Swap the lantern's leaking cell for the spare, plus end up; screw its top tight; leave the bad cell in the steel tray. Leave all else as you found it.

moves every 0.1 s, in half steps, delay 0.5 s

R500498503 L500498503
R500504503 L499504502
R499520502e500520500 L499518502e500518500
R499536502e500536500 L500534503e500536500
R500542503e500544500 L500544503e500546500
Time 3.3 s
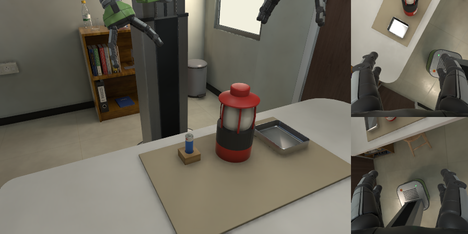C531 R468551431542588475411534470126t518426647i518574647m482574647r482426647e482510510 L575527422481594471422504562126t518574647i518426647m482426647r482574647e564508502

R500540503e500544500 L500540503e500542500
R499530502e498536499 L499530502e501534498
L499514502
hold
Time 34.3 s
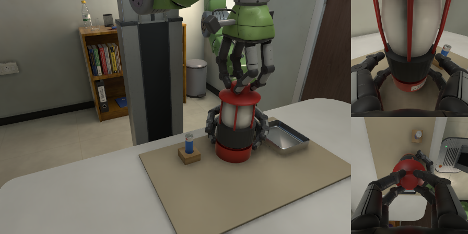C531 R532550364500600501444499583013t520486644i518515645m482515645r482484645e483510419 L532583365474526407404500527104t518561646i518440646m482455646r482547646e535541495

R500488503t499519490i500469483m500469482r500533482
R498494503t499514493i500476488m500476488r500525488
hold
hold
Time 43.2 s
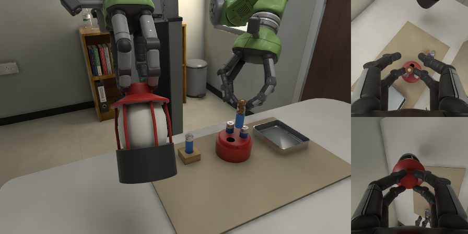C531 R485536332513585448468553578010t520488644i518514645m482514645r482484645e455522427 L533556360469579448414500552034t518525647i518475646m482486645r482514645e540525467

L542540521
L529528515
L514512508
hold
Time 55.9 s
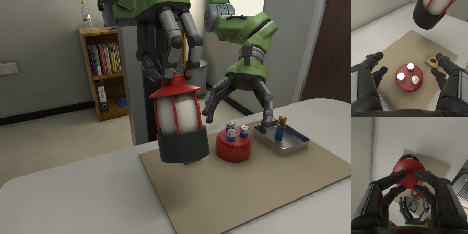C531 R498537343515593466433535565010t520488644i518514645m482514645r482484645e461518425 L531570362468556424408502540111t518563647i518437647m482440647r482561647e536534485

R539500531513468513500 L499532504481492508500
R539498531513468513500 L498532503485494506500
R541498532513470513500 L500530503489494504500
R543500532511474512500 L500524503493496502500
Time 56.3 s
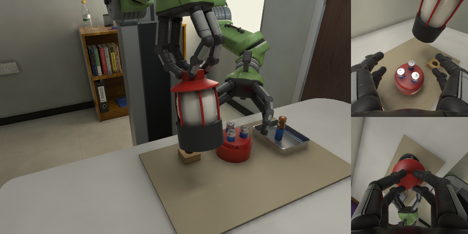C531 R507537350512597477416522549010t520488644i518514645m482514645r482484645e465514424 L532572364470540413406501533107t518562647i518438646m482438647r482561646e535537493

R549500529512478510500 L500520503
R554504523512486507500 L499512502
R555508518511494506500 L499506502
R544516515507498503500 L499502502
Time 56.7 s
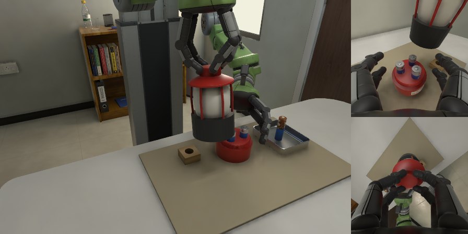C531 R515537357506599488405510530010t520488644i518514645m482514645r482484645e471508422 L532579364473528408404500528107t518562647i518438646m482438647r482562646e535539495

R530522511506500502500 L499500502
R515528507
R503530502
R498524503
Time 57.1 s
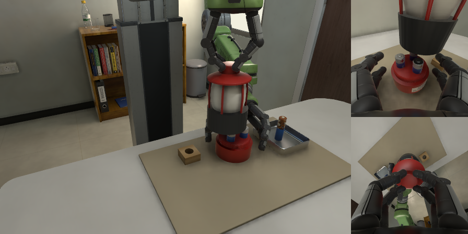C531 R526538362500600498401500517010t520488644i518514645m482514645r482484645e479502420 L532583364474526407404500527107t518562647i518438646m482438647r482562646e535539494

R496516502
hold
R499500502
hold
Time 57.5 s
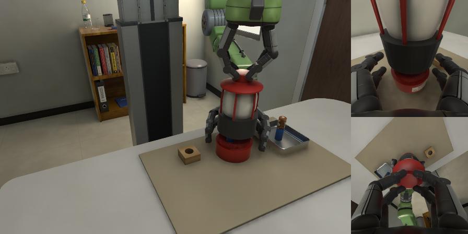C531 R532544364498600502401497517010t520488644i518514645m482514645r482484645e484501418 L532583364474526407404500527107t518562647i518438646m482438647r482562646e535539493

hold
hold
hold
R496498502
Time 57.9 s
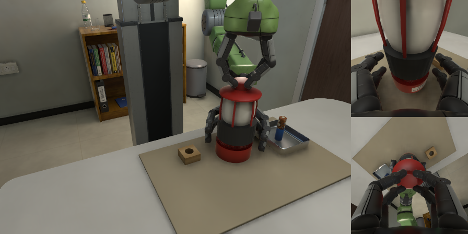C531 R532547364498600502401498517010t520488644i518514645m482514645r482484645e483503419 L532583364474526407404500527107t518562647i518438646m482438647r482562646e535539493

L497498500
hold
R498496503
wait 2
R499496502503500500500 Lt500495500i500507500m500504499r500494500
Lt500489500i500512500m500510499r500488500
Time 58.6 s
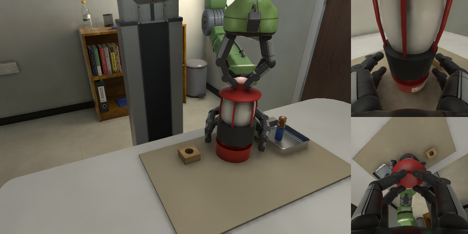C531 R532547364498600502401498517010t520488644i518514645m482514645r482484645e483504419 L532583364474526407404500527107t518562647i518438646m482438647r482562646e535539493

R499502502 Lt500489500i500513501m500511500r500487501
R498508503 Lt500492500i500513500m500512500r500487500
R498510503 Lt500495500i500513500m500513500r500488500
R498508503 Lt500496500i500510500m500512500r500501500
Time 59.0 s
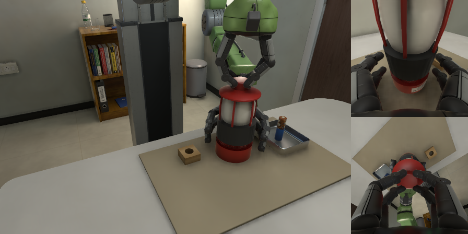C531 R532547364498600502401498517010t520488644i518514645m482514645r482484645e483504419 L532583364474526407404500527107t518562647i518439646m482438647r482561646e535539493

Lt500494500i500499500m500499500
R499502502 Lt500499500i500509500m500508500r500489500
Lt500486499i500526496m500526497r500469496
Lt500474497i500544489m500543490r500455490
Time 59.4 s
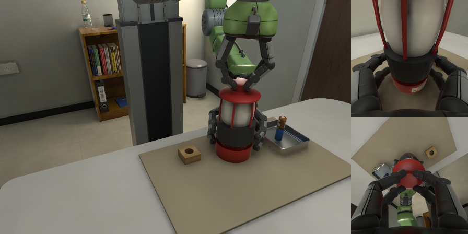C531 R532548364498600503401498517010t520488644i518514645m482514645r482484645e483503419 L532583364474526407404500527083t518550647i518452647m482449647r482549647e535539493

Lt500471495i500547486m500547487r500453487
Lm500546487
hold
Lt500472496
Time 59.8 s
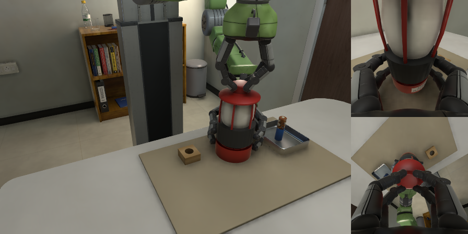C531 R532549364498600503401498517010t520488644i518514645m482514645r482484645e483504419 L532583364474526407404500527078t518549647i518454647m482453647r482548647e535539493

Lt500498501i500520498
L499498504t500516499i500483499
Lt500521497
Lt500524495i500483498
R498502503 Lt500508499i500488499
Lt500496502i500497500
R498502503500500500500 Lt500490503i500502501
hold
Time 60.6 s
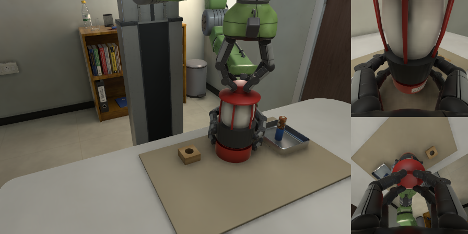C531 R532549364498600503401498517010t520488644i518514645m482514645r482484645e483504419 L532583364474526407404500527079t518550647i518455647m482455647r482547646e535539493

hold
hold
R499502502500516500500
R499502502500534500500e500504497 Le501498498
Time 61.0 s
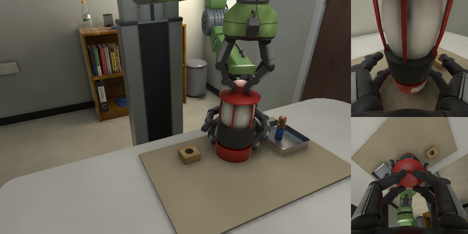C531 R532549364498600503401498517010t520488644i518514645m482514645r482484645e483504419 L532583364474526407404500527115t518568645i518437646m482455646r482547646e535539493

R498502503500558500500
R496502502500578500500
R496502502500596500500
R499502502500608500500
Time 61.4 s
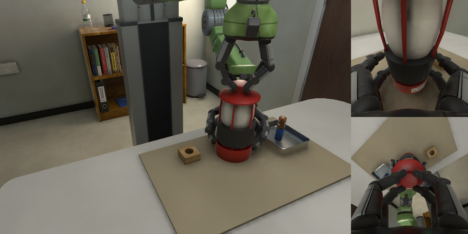C531 R532549364498600503402498518010t520488644i518514645m482514645r482484645e483504419 L532583364474526407404500527104t518561646i518440647m482455646r482547646e535539493

R499502502500612500500
R498502503500614500500
R498502503498614499500
R499502502498614499500e494500508
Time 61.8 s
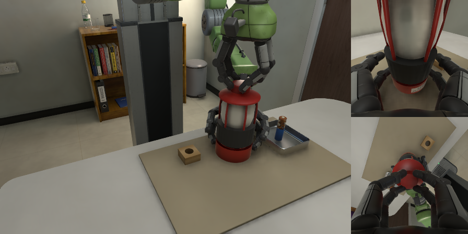C531 R532549364500600504420498560010t520488644i518514645m482514645r482484645e483503419 L532583364474526407404500527104t518561646i518440647m482455647r482547646e535539493

R497502500500614500500
R499502502500614500500
R499502502500614500500
R498502503499614502500
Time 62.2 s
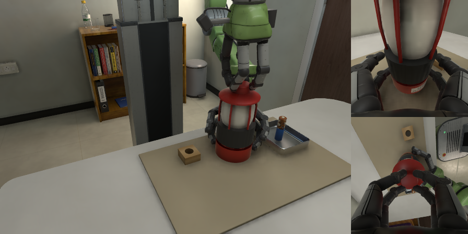C531 R532549364503600503490498599010t520488644i518514645m482514645r482484645e481501420 L532583364474526407404500527104t518561646i518440647m482455646r482547646e535539493

R496502502499614502500e498492506
R497502500500612500500
R497502500500614500500
R498502503499614502500
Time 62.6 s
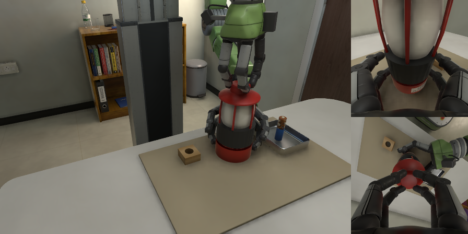C531 R532549364504600500566498575010t520488644i518514644m482514645r482484645e480500422 L532583364474526407404500527104t518561646i518440647m482455646r482547646e535539493

R498502503499612502500
R497502500500612500500e505484497
R497502500500614500500
R496502502499612502500
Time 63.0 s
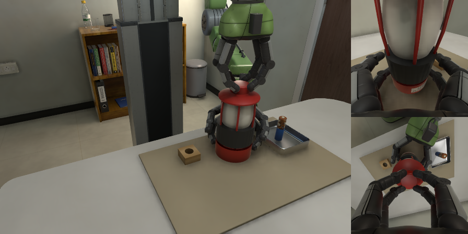C531 R532549364503600498599498512010t520488644i518514644m482514645r482484645e480497423 L532583364474526407404500527104t518561646i518440647m482455647r482547646e535539493

R498502503499612502500e507486495
R499502502500612500500e506494492
R497502500500614500500e506498489
R497502500500612500500e505498491
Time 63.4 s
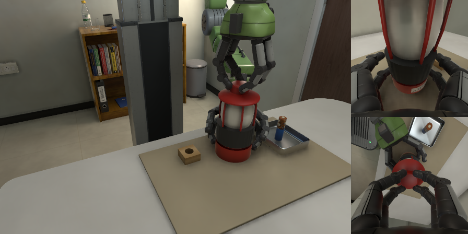C531 R532549364500600497575498434010t520488644i518514644m482514645r482484645e480493423 L532583364474526407404500527104t518561646i518440647m482455647r482547646e535539493

R498502503500612500500e503498493
R499502502500608500500e503502493
R499502502500586500500e503506493 Le500500500
R498502503500558500500
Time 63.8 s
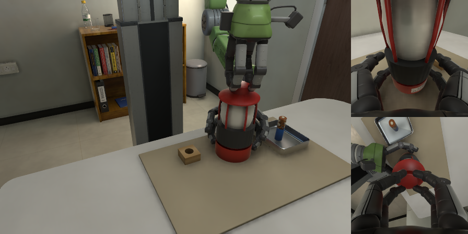C531 R532550364497600498502498400010t520488644i518514644m482514645r482484645e482490422 L532583364474526407404500527104t518561646i518440647m482455647r482547646e535539493

R499502502500530500500
hold
hold
R499500502500496500500t499519489i500467481r500535480
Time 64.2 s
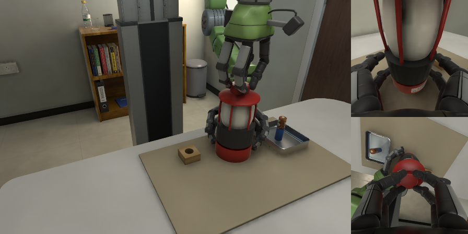C531 R532550364496600501423498437010t520488644i518514644m482514645r482484645e482489421 L532583364474526407404500527104t518561646i518440647m482455647r482547646e535539493

R499498502500492500500t499512494i500476488m500476488r500526487
R499498502500484500500t499497500i500496498m500496497r500506497
R499498502500472500500t499486503i500511502m500511502r500491501
R498498503500452500500t499485503i500514502m500514502r500489501
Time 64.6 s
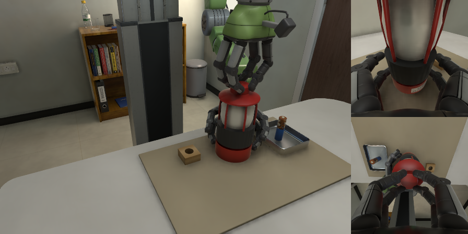C531 R532550364497600502412498453010t520488644i518514644m482514645r482484645e482489421 L532583364474526407404500527104t518561646i518440647m482455647r482547646e535539493

R499498504500432500500t498485503i500515502m500515502r500488502
R500498503500410500500t498494501i500508501m500507501r500493501
R499498502500394500500t499499500i500502500m500502500r500498500e500528503 Le500498497
R498498503500388500500t500502500i500499500m500499500r500501500
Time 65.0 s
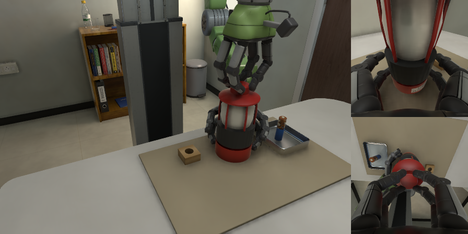C531 R532550364496600502416498446012t521486644i518514644m482515645r482483645e482489421 L532583364474526407404500527104t518561646i518440647m482455646r482547646e535539493

R498500503500388500500 L499498502
R498500503500388500500
R499498502500386500500
R499498502500386500500
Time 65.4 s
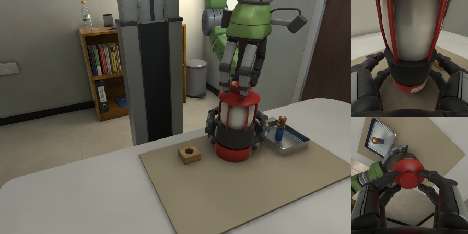C531 R532549364496600500458498409041t518471647i518529647m482528647r482472647e482492421 L532583364474526407404500527104t518561646i518440647m482455646r482547646e535539493

R499498502500386500500e497524498 Le500498497
R498500503500386500500
R499498502500388500500
R499500502500388500500
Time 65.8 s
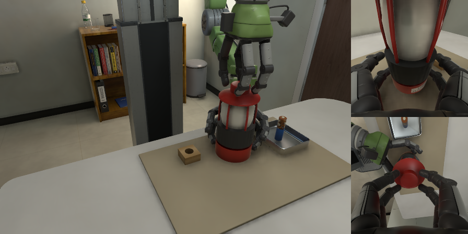C531 R531550364498600497539498408038t519473647i518528646m482527647r482473647e481498423 L532583364474526407404500527104t518561646i518440647m482455646r482547646e535539493

R499498502500388500500
R497498500500386500500
R497498500500386500500
R498500503500386500500e504514488 Le500498497
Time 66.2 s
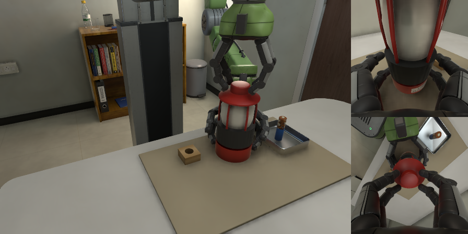C531 R532549364501600496591498458038t519473647i518527646m482527647r482473647e481503423 L532583364474526407404500527104t518561646i518440647m482455646r482547646e535539493

R499498502499386502500
R499498502499388502500
R499498502500388500500
R499498502500386500500
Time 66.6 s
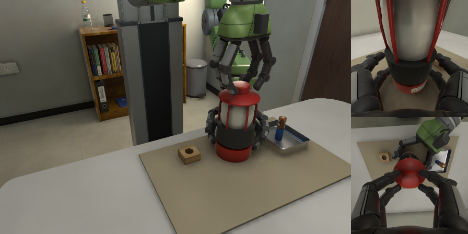C531 R531550364504600498587498548038t519473647i518527646m482527647r482473647e480505422 L532583364474526407404500527104t518561646i518440647m482455646r482547646e535539493

R499498502500386500500
R500498503500386500500
R500498503500388500500
R499498502500388500500
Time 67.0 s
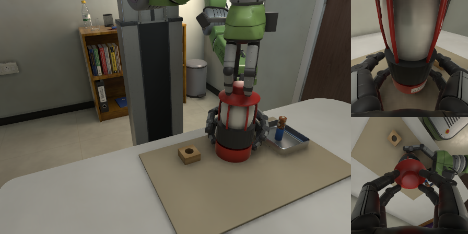C531 R531550364503600501523498597038t519473647i518527646m482527647r482473647e481507420 L532583364474526407404500527104t518561646i518440647m482455646r482547646e535539493

R498498503500392500500
R499498504500414500500
R499498502498442499500
R498498503498470499500
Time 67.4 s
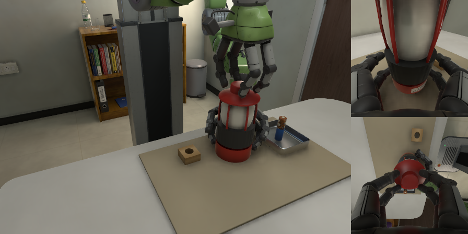C531 R532550364501600504442498581038t519473647i518527646m482527647r482473647e482507418 L532583364474526407404500527104t518561646i518440647m482455646r482547646e535539493

hold
hold
hold
R499502502498504499500t500507500i500495500m500494500r500506500
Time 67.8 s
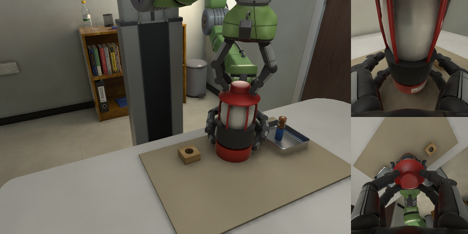C531 R532550364498600504403497525038t519473647i518527646m482527647r482473647e484508418 L532583364474526407404500527104t518561646i518440647m482455646r482547646e535539493

R499504502494508498500t500512500i500489500m500489500r500511500
R496502502494516498500t500512500i500488500m500488500r500512500
R498500503498526499500t500506500i500490500m500494500r500506500
R499498502500546500500t500501499i500495500m500500499r500500499
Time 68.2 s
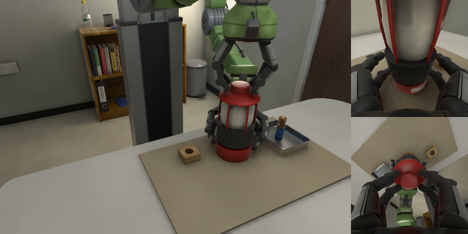C531 R532550364499600503401498517038t519473647i518527646m482527647r482473647e484509418 L532583364474526407404500527104t518561646i518440647m482455646r482547646e535539493

R499500502500568500500t500508497i500493498m500490497r500509497
R498500503500590500500t500518492i500481491m500476490r500523490
R498498503500606500500t500525488i500470483m500465482r500534483
R499498502500612500500t499521490i500471485m500467483r500532484
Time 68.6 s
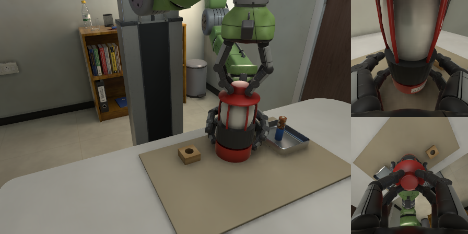C531 R532550364500600500403500525018t519483647i518518647m482519647r482481647e483510419 L532583364474526407404500527104t518561646i518440647m482455646r482547646e535539493

R499498502500612500500t499520490i500471484m500466482r500533483
R499498502500614500500t499517492i500473486m500469485r500530485
R499498502500614500500t499515492i500475487m500471486r500528486
R499498502499614502500t498514493i500476488m500473487r500527487e499492502
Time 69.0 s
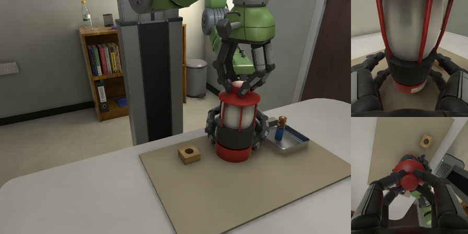C531 R532551364500600501431500572012t519487646i518515646m482518647r482483646e483509420 L532583364474526407404500527104t518561646i518440647m482455646r482547646e535539493

R499498502499614502500t499515493i500477489m500474488r500526488
R499498502500614500500t499514493i500478489r500525488
R499498502500612500500m500475488
R499498502499612502500m500475489r500524489
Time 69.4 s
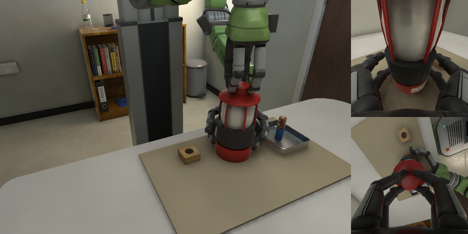C531 R532551364501600501508499600010t520489645i518515646m482517646r482483646e482507420 L532583364474526407404500527104t518561646i518440647m482455646r482547646e535539493

R499498502499614502500i500479490e500490500
R499498502498614499500
R499498502498614499500
R497498500500614500500
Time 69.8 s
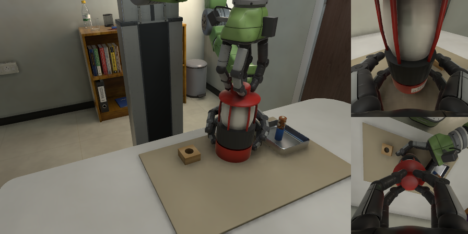C531 R532551364500600500579499561010t520489645i518515646m482517646r482483646e482504421 L532583364474526407404500527104t518561646i518440647m482455646r482547646e535539493

R499500502500614500500
R499500502500614500500
R498500503500614500500e501486498
R496498502500614500500
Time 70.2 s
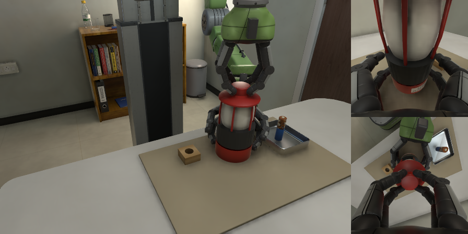C531 R532551364500600499598500482010t520489645i518515646m482517646r482483646e481502421 L532583364474526407404500527104t518561646i518440647m482455646r482547646e535539493

R497498500500614500500
R499498502500612500500
R499498502500612500500e501486498
R498498503500614500500
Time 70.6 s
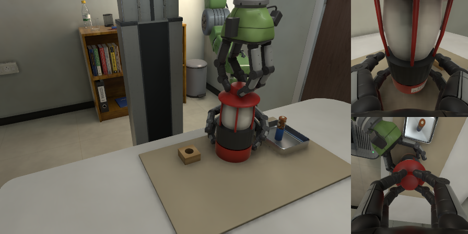C531 R532551364500600500552500415010t520489645i518515646m482517646r482483646e481497422 L532583364474526407404500527104t518561646i518440647m482455646r482547646e535539493

R496498502499610502500
R497498500499586502500
R499498502500558500500
R499498502498530499500
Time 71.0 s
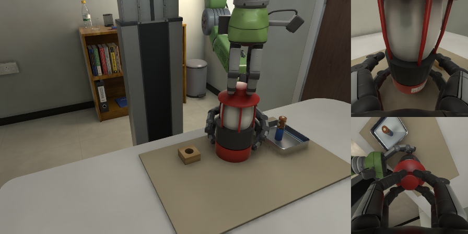C531 R532551364500600501472500404010t520489645i518515646m482517646r482483646e481493422 L532583364474526407404500527104t518561646i518440647m482455646r482547646e535539493

hold
hold
hold
R499496502500498500500t499511494i500481491m500478490r500522490
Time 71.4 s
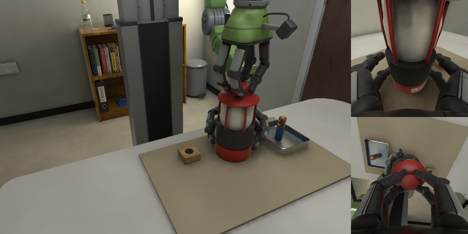C531 R532551364499600501416500445010t520489645i518515646m482517646r482483646e481490422 L532583364474526407404500527104t518561646i518440647m482455646r482547646e535539493

R499496502500494500500t499501498i500493496m500490496r500510496
R499496502500484500500t499489501i500507500m500505500r500495500
R498496503498472499500t499485501i500512501m500510500r500490500
R498496503498452499500t499485501i500514501m500511500r500490500
R498498503499432502500
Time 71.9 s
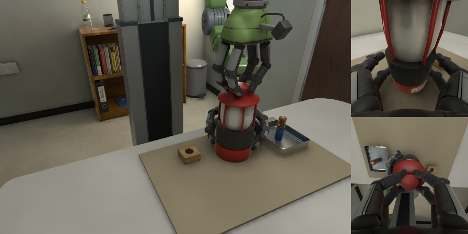C531 R532551364500600501412500453010t520489645i518515646m482517646r482483646e481490422 L532583364474526407404500527104t518561646i518440647m482455646r482547646e535539493

R499498502500412500500t499498500i500504500m500503500r500497500e502518497
R499500502500396500500r500501500
R499500502500388500500t500502500i500499500r500501500
R500498503500386500500
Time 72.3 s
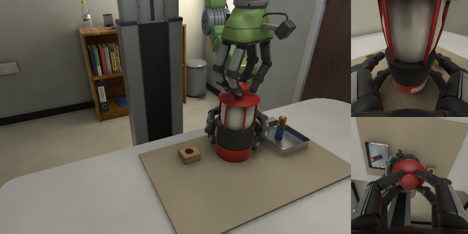C531 R532551364500600501418500443023t519480646i518519646m482520646r482479646e481490422 L532583364474526407404500527104t518561646i518440647m482455646r482547646e535539493

R500498503500386500500
R499498502500388500500e502522497 Le500498497
R498498503500388500500
R498498503500386500500
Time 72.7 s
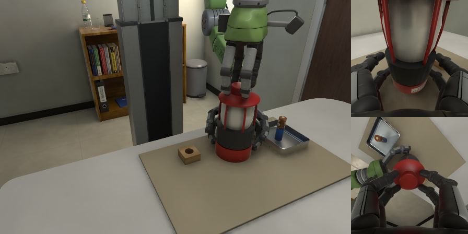C531 R531551364500600500467500406040t518472646i518528646m482528646r482472646e481493422 L532583364474526407404500527104t518561646i518440647m482455646r482547646e535539493

R499500502500386500500
R499500502500388500500
R499498502500388500500
R499498502500386500500
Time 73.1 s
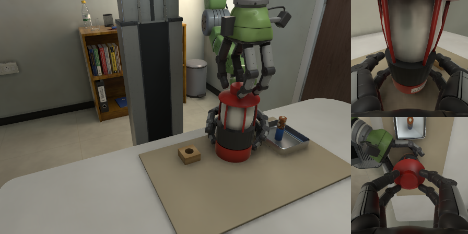C531 R532551364500600500548500412038t519473646i518527646m482528646r482473646e481497422 L532583364474526407404500527104t518561646i518440647m482455646r482547646e535539493

R499498502500386500500e505520494 Le500498497
R498498503500388500500
R498498503500388500500
R499498502500386500500
